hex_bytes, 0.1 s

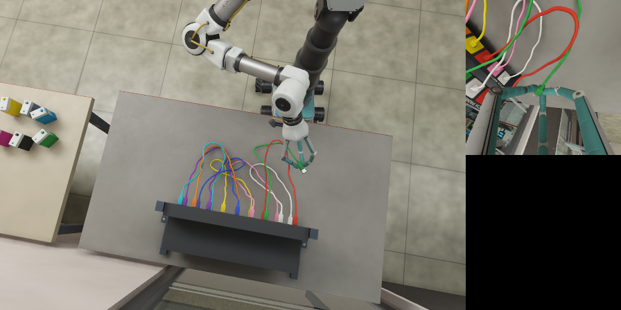R 239 1065 185, 29 80 -53, 87 1 49, 7, tips 0 -19 198, 2 2 197, -7 2 198. Base. Camera 1218, 0 98 20, 100 0 0

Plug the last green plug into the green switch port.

7E36E27CD86280888CF19800800800800800800800800800800800800
